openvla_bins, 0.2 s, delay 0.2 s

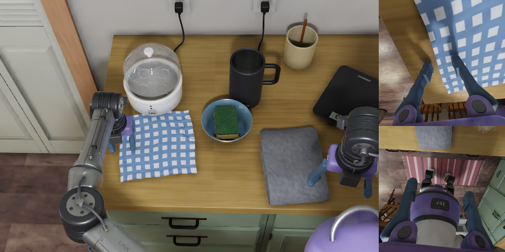R 314 122 998, 5 53 85, 97 18 -17, 100. L -197 57 1400, 6 53 85, 99 -11 0, 42. Camera 1228, -5 -53 -85

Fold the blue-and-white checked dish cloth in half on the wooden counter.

128 128 128 128 128 128 255 128 128 129 128 127 128 108
